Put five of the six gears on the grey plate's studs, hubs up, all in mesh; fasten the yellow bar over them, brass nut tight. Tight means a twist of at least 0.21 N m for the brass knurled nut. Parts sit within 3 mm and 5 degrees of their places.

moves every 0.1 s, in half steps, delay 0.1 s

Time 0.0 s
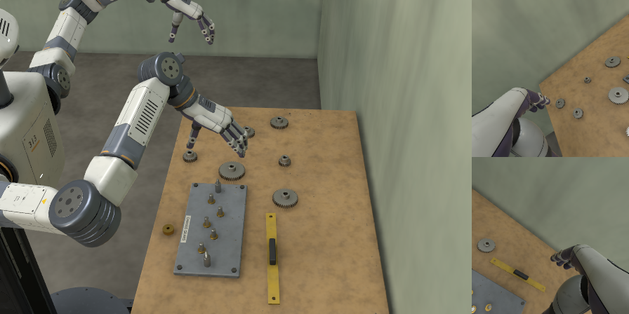C540 R485689480500600500600500493096t515488623i521606624m504606625r487607622l472604602e431671410 L462689607500600500400500507096t515512623i521394624m504394625r487393622l472396602e372678642

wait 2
Li501500500r500511501l500502501
Li502500500m501500500r500542494l502524507
Lm502500500r502564467l506554496
Li502500500r503553448l507562468
Lr502525452l504540454
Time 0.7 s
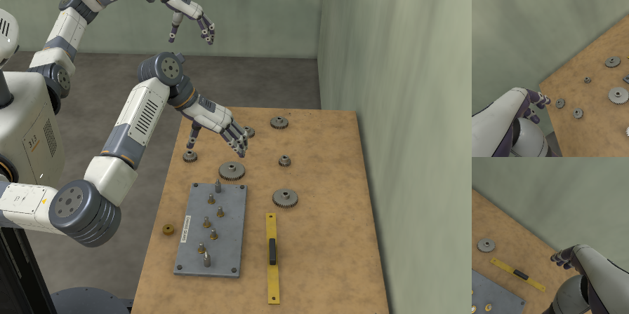C540 R485689480500600500600500493096t515488623i521606624m504606625r487607622l472604602e431671410 L462689607500600500400500507096t515512623i523395624m505394625r488435615l474421609e372678642

Ll502514464
hold
Lr500500498l501500497
Lr500500499l501500498 B500500494
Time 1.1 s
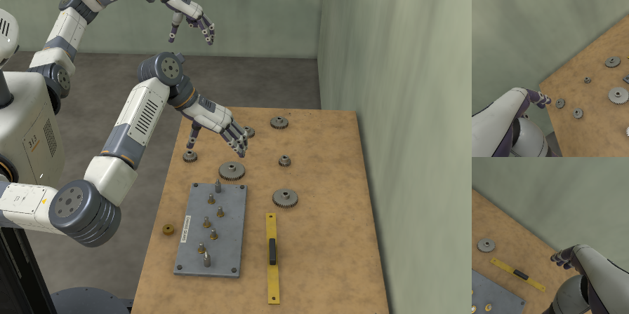C540 R485689480500600500600500493096t515488623i521606624m504606625r487607622l472604602e431671410 L462689607500600500400500507096t515512623i524395624m506394625r490460567l478462564e372678642

Ll501500498 B500500479
B500500462
Ll500500498 B500500453
B500500455
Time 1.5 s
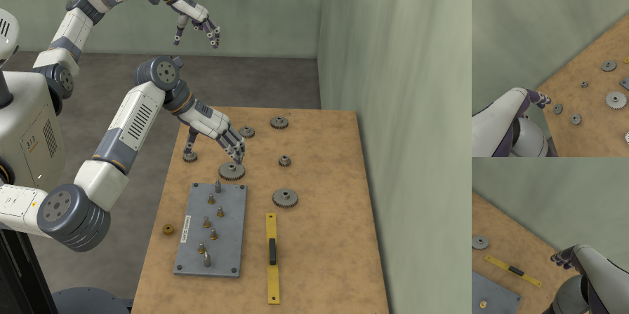C540 R484689472500600500599500487096t515488623i521606624m504606625r487607622l472604602e425671405 L468689600500600500401500513096t515512623i524395624m506394625r490460566l479462562e381678640

B500500468
Ll500499499
hold
hold
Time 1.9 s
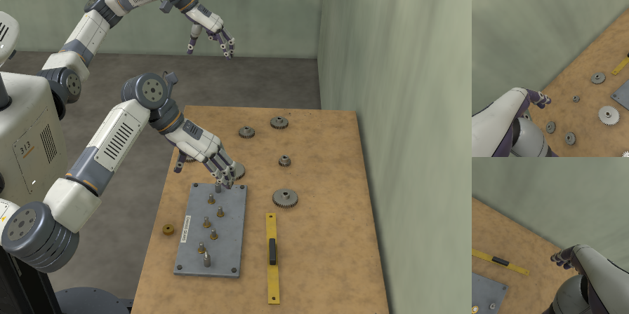C540 R480689457500600500597500477096t515488623i521606624m504606625r487607622l472604602e415671397 L477689586500600501403500523096t515512623i524395624m506394625r490460566l479462560e394678636

hold
hold
hold
hold
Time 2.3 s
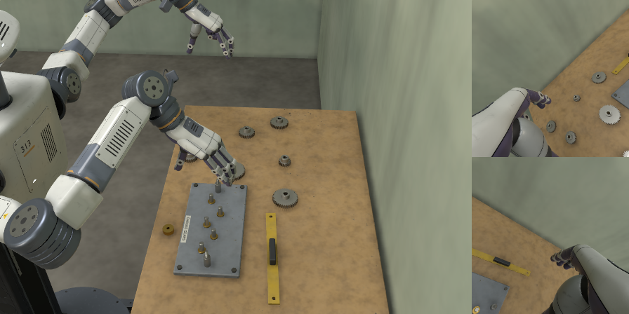C540 R480689459500600500597500477096t515488623i521606624m504606625r487607622l472604602e415671398 L477689588500600500403500523096t515512623i524395624m506394625r490460566l478461560e393678636

hold
hold
hold
hold
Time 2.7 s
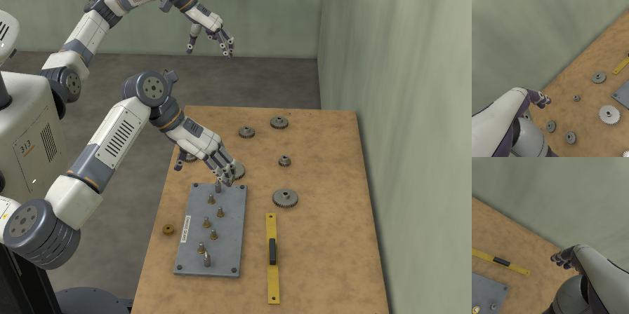C540 R480689459500600500597500477096t515488623i521606624m504606625r487607622l472604602e415671398 L477689588500600500403500523096t515512623i524395624m506394625r490460566l478461560e393678636

R483500478 L509524507t500494501i500509501m500507500
R466500456 L520550514t500488501i500515501m500512500
R449500434 L529576520500498500500t500488501i500514501m500512500
R439500421 L536590526t500487500i500511500m500512500
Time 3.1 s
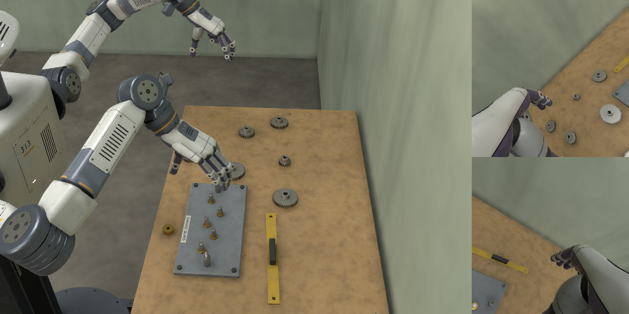C540 R477689455500600500597500477096t515488623i521606624m504606625r487607622l472604602e412672394 L479694589500600500403500523090t515507624i524403626m506400625r490460566l478461560e395683637

R432500412 L540602529500498500500t500488500i500511500m500512500
R432500410 L540604529t500487500i500511500m500512500e523608487
R432500410 L540604529502498500500t500487500i500511500m500512500e506588487
R432500410 L538602529502498500500t500489500i500510500m500512500
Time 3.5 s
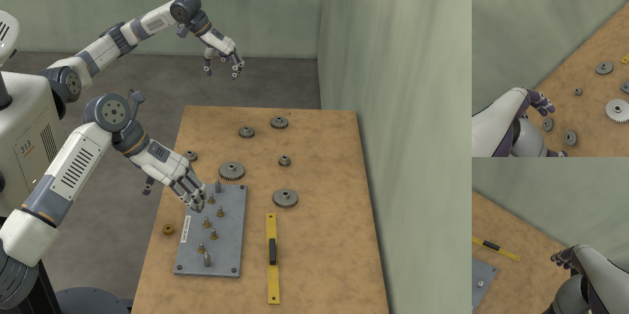C540 R464689438501600500597500477096t515488623i521606624m504606625r487607622l472604602e398676379 L486713594500600499402500521060t515491624i524418626m506415625r490460566l478461560e401706635

R430500410 L540604529t500491500i500505500m500505500
R432500414 L540602529502498500500t500498500i500504500m500505500
R435500418 L540602531502496500500t500498500m500503500
R439500421 L540604531t500498499i500503499r500500499
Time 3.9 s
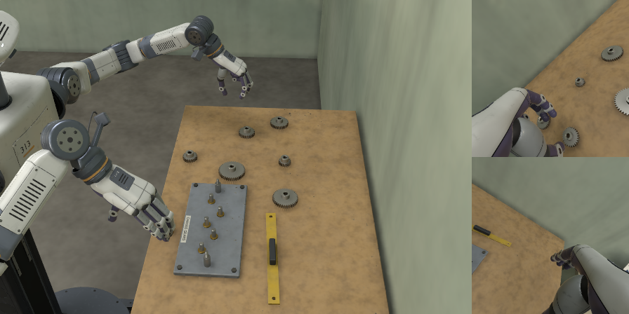C540 R450689420500600500597500477096t515488623i521606624m504606625r487607622l472604602e380681368 L494734600500600500402500520039t515480624i524427626m506425625r490460566l478461560e401719633

R452500438 L538600527t501489498i499507498m500506498r500500497l501500498
R468500456 L533596524500498500500t500497500i500502500m500502500r500500499l501500500
R485500478 L527580519t500492499i500503500m500504499r500500498l500500498
L516560512t499505501i500496501m500497501r500500502l500500501
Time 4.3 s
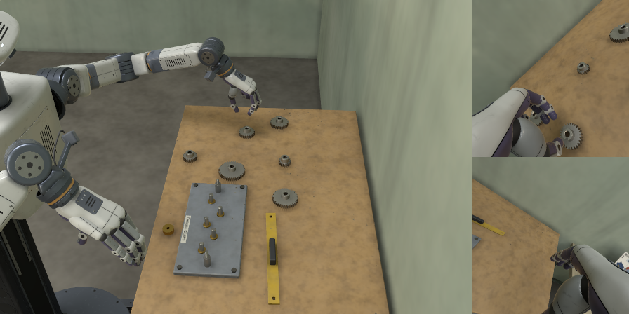C540 R439689407500600500597500477096t515488623i521606624m504606625r487607622l472604602e365685363 L502754606499600500402499519027t516474623i523432624m506431624r490460565l479461559e402727630

L507532505
hold
hold
hold
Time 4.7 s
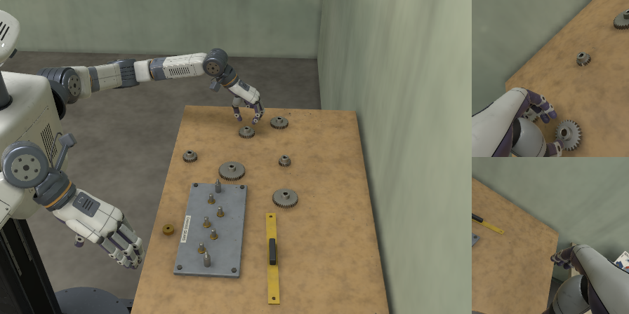C540 R439689406500600500597500477096t515488623i521606624m504606625r487607622l472604602e364685362 L504763608499600500402499518034t515478624i523429625m506428625r490460566l479461560e402730628

hold
L500520500
L500540500
L500548498
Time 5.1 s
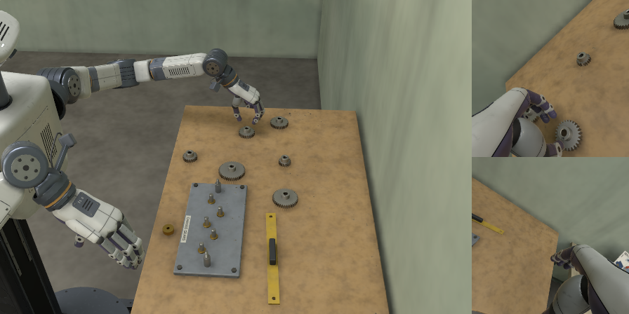C540 R439689406500600500597500477096t515488623i521606624m504606625r487607622l472604602e364685362 L504763608500600500402500518035t515478624i523428625m506428625r490460566l479461560e402731628

L500538500
L500524500
hold
hold
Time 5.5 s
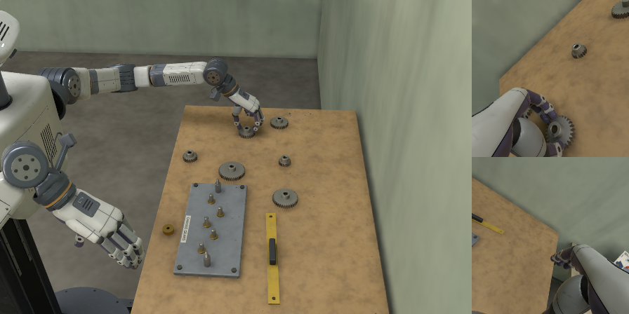C540 R439689406500600500597500477096t515488623i521606624m504606625r487607622l472604602e364685362 L504771607499600500402500518035t515478624i523428625m506428625r490460566l479461560e401734627

Lt500495500i500505500m500505500
hold
hold
Lt500496500i500505500m500505500
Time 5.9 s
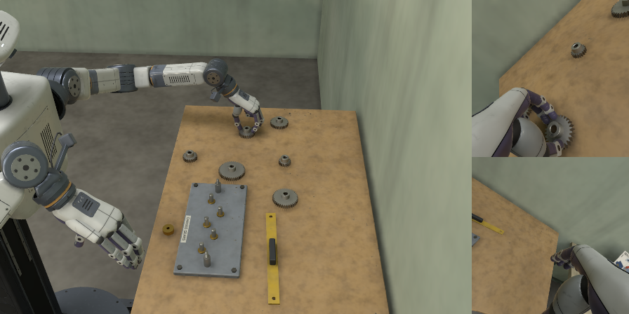C540 R439689406500600500597500477096t515488623i521606624m504606625r487607622l472604602e364685362 L504772607500600500402500518029t515475624i523432625m506431625r490460566l479461560e401734627

Lt500496500i500505500m500505500
Li500505500m500505500
Lt500501500i500505500m500505500
Li501500500m500505500
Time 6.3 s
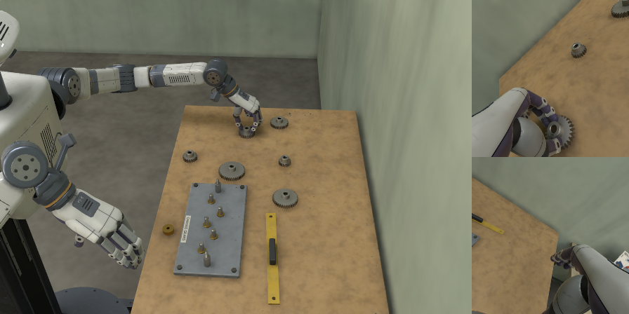C540 R439689406500600500597500477096t515488623i521606624m504606625r487607622l472604602e364685362 L504771607500600500402500518021t515472624i523436626m506437625r490460566l479461560e401734627

Lm500505500
Lm500505500
Lt501493499i499505499m500502499r500500499l500500499
Lt501488497i499508498m500503497r500500497l501500497
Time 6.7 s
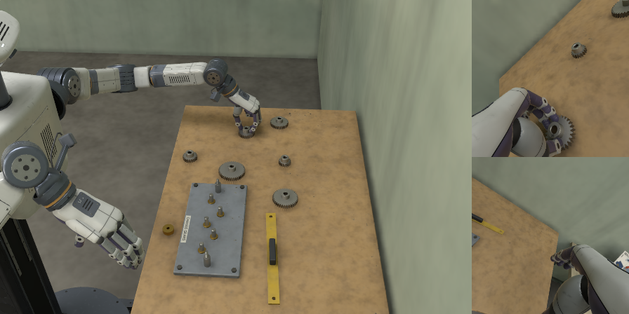C540 R439689406500600500597500477096t515488623i521606624m504606625r487607622l472604602e364685362 L504771607500600500402500518020t514474624i524437626m506441626r490460566l479461560e401734627

Lt501490498i499506499m500502498
Lt501490498i499505499m500503498r500500497
Lt501489497i499507498r500500497l501500497
Lt502488497m500504498
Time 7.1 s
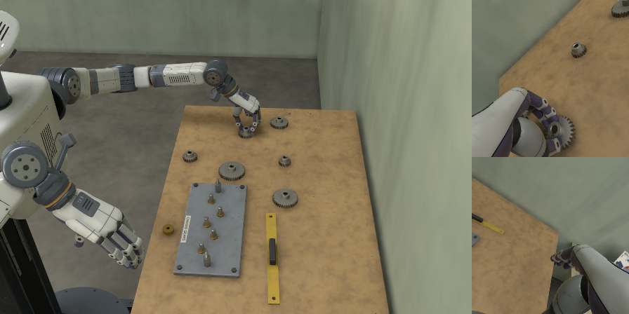C540 R439689406500600500597500477096t515488623i521606624m504606625r487607622l472604602e364685362 L504771607500600500402500518017t514472624i524438626m506442625r490460563l479461557e401734627

Lt502487497i499508497m500505498r500500497
Lr500500497l500500498
L500486498i498508498l500500498
L499460496
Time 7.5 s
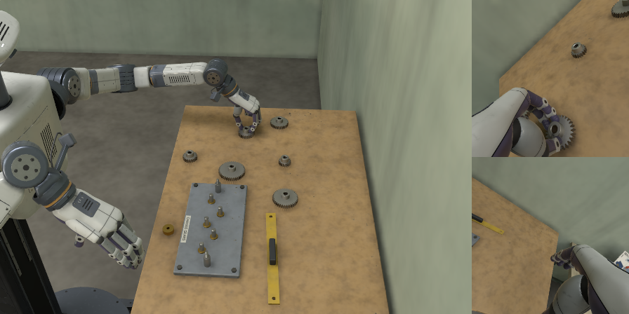C540 R439689406500600500597500477096t515488623i521606624m504606625r487607622l472604602e364685362 L504772607500600500402500518016t514472624i525439625m506442624r490460560l479461554e401734627

L496436484i498509498r500499498l500499498
L489422459t502485496i498510497m500505498
L483434432t502484495i498511496m500506498
L480458408t502483495r500499499l500499499
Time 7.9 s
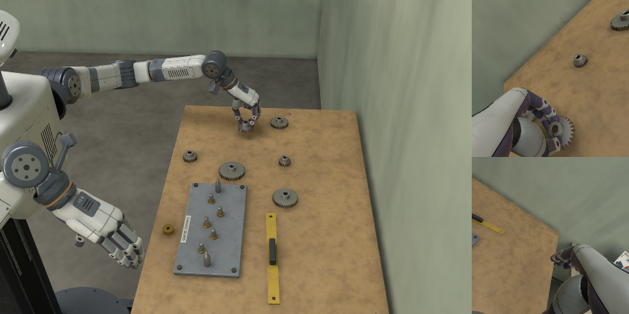C540 R439689406500600500597500477096t515488623i521606624m504606625r487607622l472604602e364685362 L503761604500600500402500518016t515471624i524439626m506442624r490459558l479460552e402730628

L476482394500500500500i498511496
R500500500 L474492390r500499499l500499499
L473494388
L473494388
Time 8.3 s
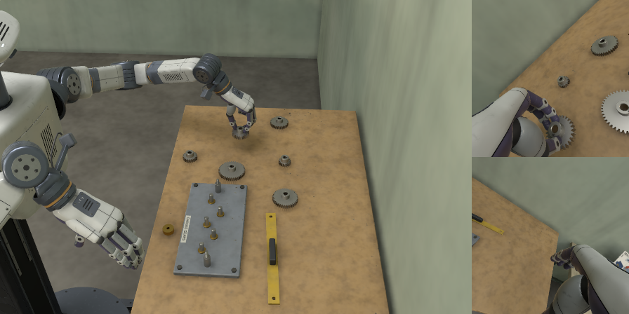C540 R439689406500600500597500477096t515488623i521606624m504606625r487607622l472604602e364685362 L499755584500600500402500518016t515471624i525439626m506442625r490459557l478459551e405732626

L475494388r499498499
L476494390
L476496390
L474496390
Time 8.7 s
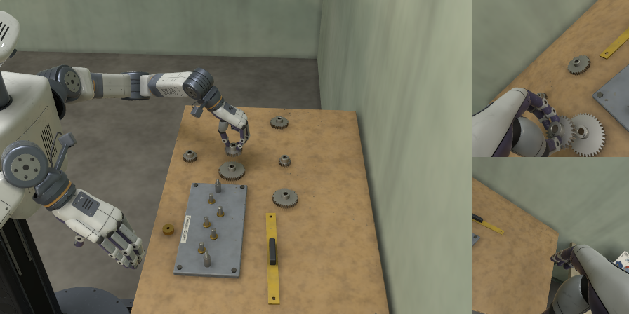C540 R439689406500600500597500477096t515488623i521606624m504606625r487607622l472604602e364685362 L493754561500600500402500518016t515471624i525439626m506442625r490457556l478459551e413738618

L473494388
L476492390
L476494390
L474494392
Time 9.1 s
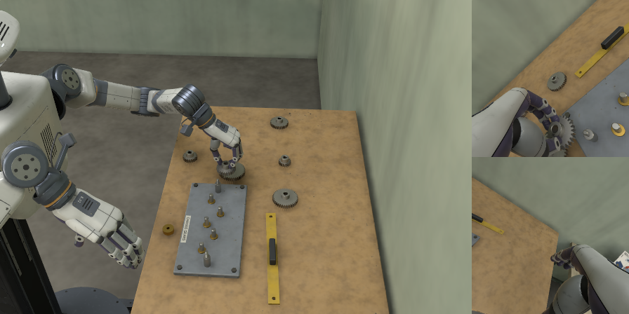C540 R439689406500600500597500477096t515488623i521606624m504606625r487607622l472604602e364685362 L488754539500600500402500518016t515471624i525439626m506442625r490457556l478459550e424745604

L474494390
L473494388
L473496388
L473496388
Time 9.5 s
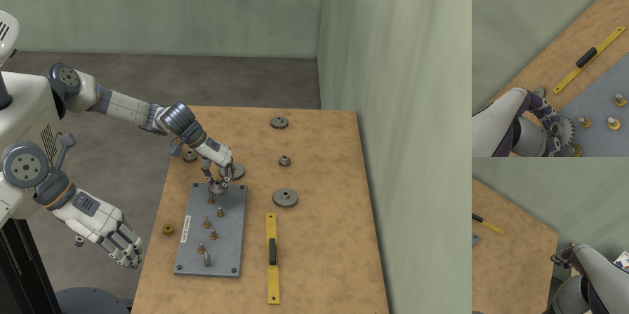C540 R439689406500600500597500477096t515488623i521606624m504606625r487607622l472604602e364685362 L483753517500600500402500518016t515471624i525439626m506442625r490457556l478459550e433749586

L476494390
L476492390
L474500394
L474510396e511496416
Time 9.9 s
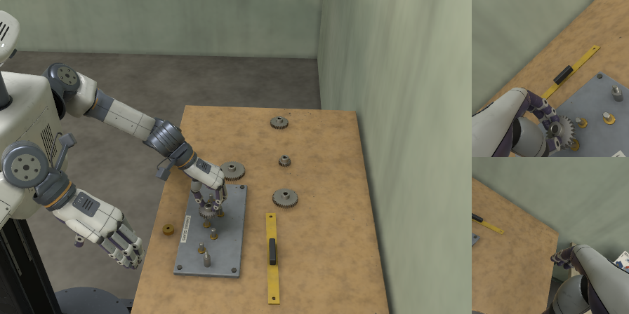C540 R439689406500600500597500477096t515488623i521606624m504606625r487607622l472604602e364685362 L478752494500600500402500518016t515471624i525439626m506442625r490457556l478459550e439750566

L479522418e511488448
L487534449e508492481
L495534476e500500498
L499520494
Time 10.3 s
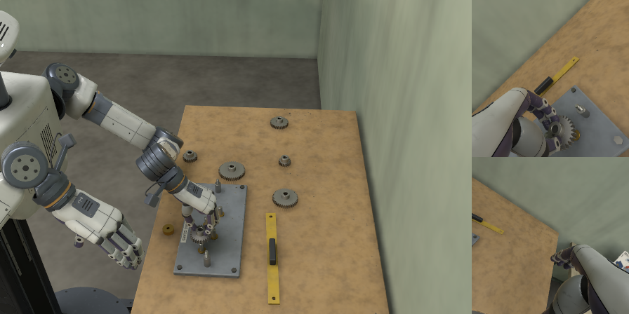C540 R439689406500600500597500477096t515488623i521606624m504606625r487607622l472604602e364685362 L473756477500600501402500518016t515471624i525439626m506442625r490457556l478459550e441749554

Lt503483495i497512496m500504498
hold
hold
L500506502
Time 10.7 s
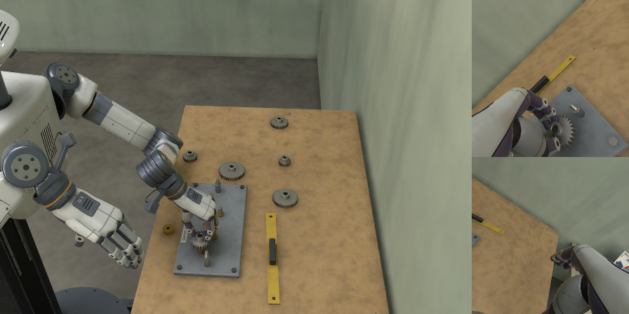C540 R439689406500600500597500477096t515488623i521606624m504606625r487607622l472604602e364685362 L473759476500600500402500518016t515471624i524439626m506442625r490457556l478459550e441749554

L502516504
L502520504
L500520502
L500520500
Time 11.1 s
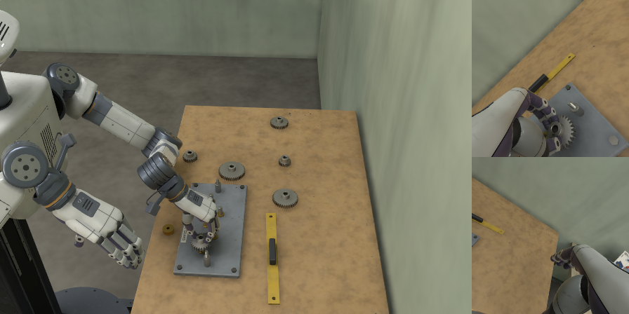C540 R439689406500600500597500477096t515488623i521606624m504606625r487607622l472604602e364685362 L474761477500600500402500518016t515471624i524439626m506442625r490457556l478459550e440750555

L500520500
L500520500
L498520502
hold
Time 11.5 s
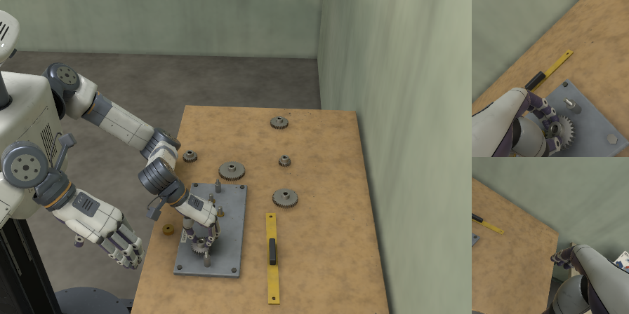C540 R439689406500600500597500477096t515488623i521606624m504606625r487607622l472604602e364685362 L474766477500600500402500518016t515471624i524439626m506442625r490457556l478459550e438752557

L500504500
hold
hold
hold
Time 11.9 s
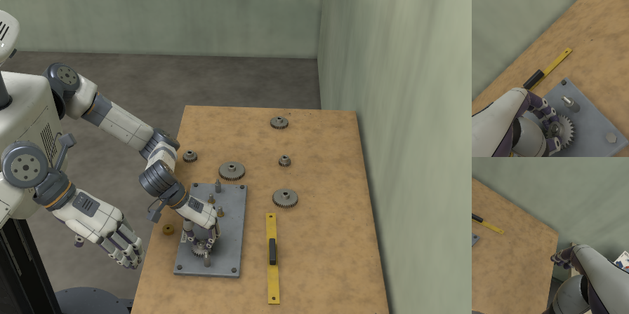C540 R439689406500600500597500477096t515488623i521606624m504606625r487607622l472604602e364685362 L474767477500600500402500518016t515471624i524439626m507442625r490457556l478459550e438753557

L500502500t501491498i499506498m500502500
Lt500499500i500500501m500500501
Lt500502500i500498500m500498500
Lt500504500i500496500m500496500
Lt500506500i500492499m500490499r500501502l500501501
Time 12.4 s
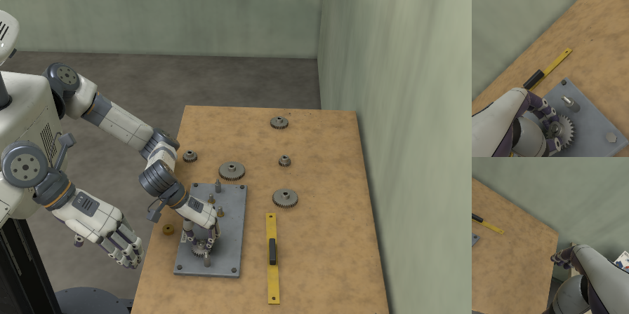C540 R439689406500600500597500477096t515488623i521606624m504606625r487607622l472604602e364685362 L474767477500600500402500518018t515473625i524437627m506441626r490457556l478459550e438753557

Lm500490500r501504504l501502505
Lt500500499i500493499m500493500r500501505l500501504
Lt500498500m500498500r500501503l501502504
L503488506t500501500i499495499m500497500r500499505l501501504
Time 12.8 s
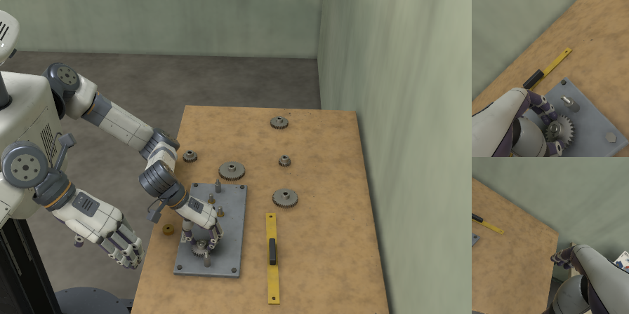C540 R439689406500600500597500477096t515488623i521606624m504606625r487607622l472604602e364685362 L474767477500600500402500518032t515478624i524430625m507431625r490460559l478460554e438753557

L507466519i500498500l501501504
L518456544l500499503
L530466573i500501501r500500502l500500501
L538482594l500500501e501484583
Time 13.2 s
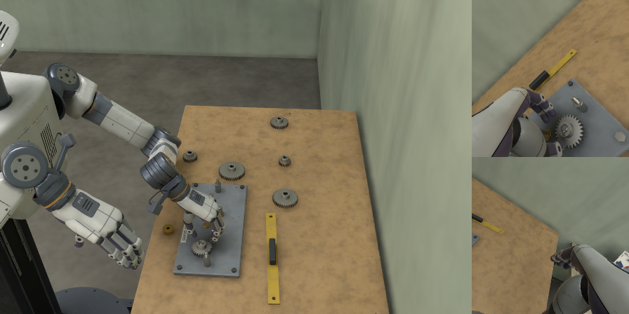C540 R439689406500600500597500477096t515488623i521606624m504606625r487607622l472604602e364685362 L475762481500600500402500518036t515478624i524427625m507429625r490459564l479461558e439751560

L542492605r500501501
L542498605i500501500r500501501
L542498603
L542498603
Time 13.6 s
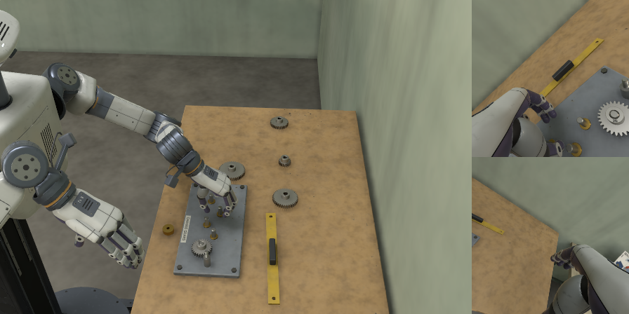C540 R439689406500600500597500477096t515488623i521606624m504606625r487607622l472604602e364685362 L483760501500600500402500518036t515478624i523428626m507428625r490459565l479461559e438748577

L542498603
L542500605
L542500605e470470579
L542500605
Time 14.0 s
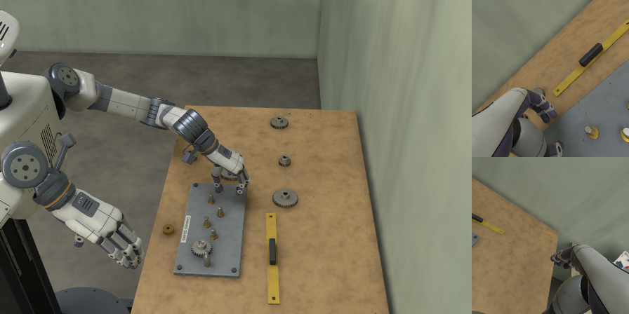C540 R439689406500600500597500477096t515488623i521606624m504606625r487607622l472604602e364685362 L492759522500600500402500518035t515478624i524428626m507428625r490460566l479461559e432745594

L544498605
L544498605
L542498605
L542500605
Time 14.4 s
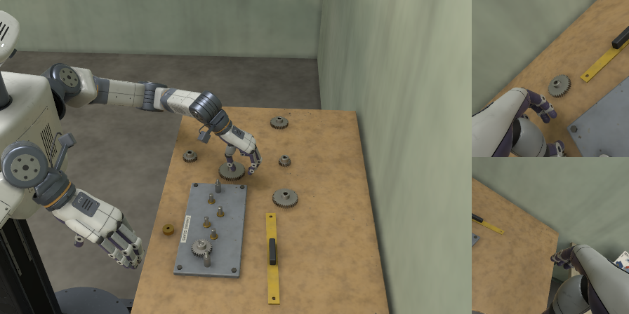C540 R439689406500600500597500477096t515488623i521606624m504606625r487607622l472604602e364685362 L501759543500600500402500518035t515478624i524428626m507428625r490460566l479461559e426738608

L542500605
L542500603
L542498605
L542498605
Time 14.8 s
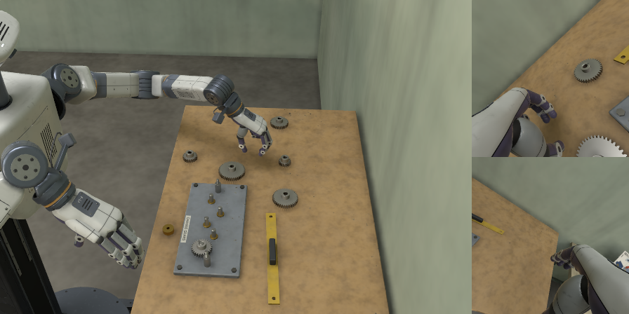C540 R439689406500600500597500477096t515488623i521606624m504606625r487607622l472604602e364685362 L509759565500600500402500518035t515479624i524428626m507428625r490460566l479461559e421733616

L542500605
L542500605
L544498605
L542498603
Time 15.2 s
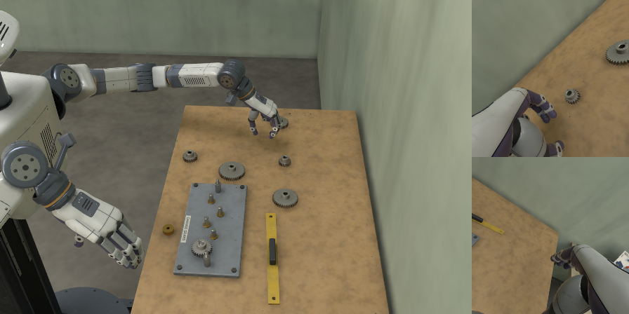C540 R439689406500600500597500477096t515488623i521606624m504606625r487607622l472604602e364685362 L518759586500600500402500518035t515479624i524428626m507428625r490460566l479461559e419728620

L542500603
L541500602
L541502600
L535510584
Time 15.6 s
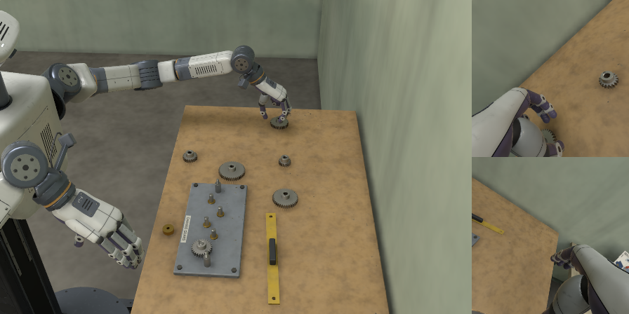C540 R439689406500600500597500477096t515488623i521606624m504606625r487607622l472604602e364685362 L527759608500600500402500518035t515479624i524428626m507428625r490460566l479461559e424726618

L524522559
L512522533
L504512514
L502502502
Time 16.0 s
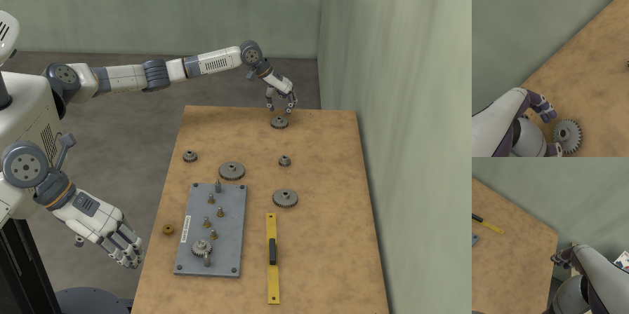C540 R439689406500600500597500477096t515488623i521606624m504606625r487607622l472604602e364685362 L532762621500600499402500518035t515479624i524428626m507428625r490460566l479461559e430724614

hold
hold
L500520500
L500540500
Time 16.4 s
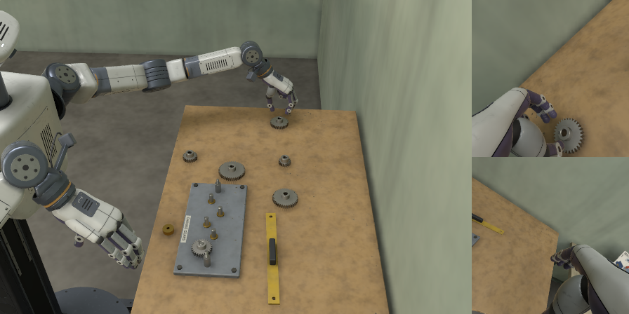C540 R439689406500600500597500477096t515488623i521606624m504606625r487607622l472604602e364685362 L533762621500600500402500518035t515479624i524428626m507428625r490460566l479461559e430724613

L500548500
L500540500
L500522500
L500508500
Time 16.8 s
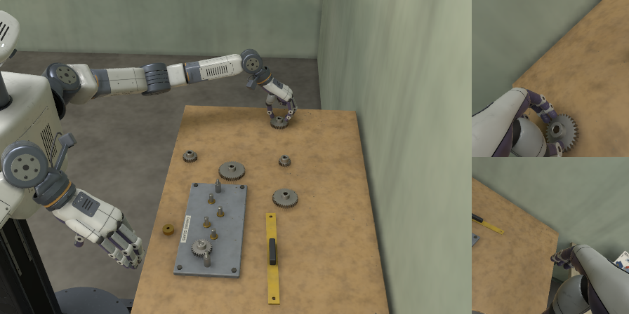C540 R439689406500600500597500477096t515488623i521606624m504606625r487607622l472604602e364685362 L533770621500600500402500518035t515479624i524428626m507428625r490460566l479461559e430727612

hold
Lt500495500i500505500m500505500
hold
Lt500495500i500505500m500505500
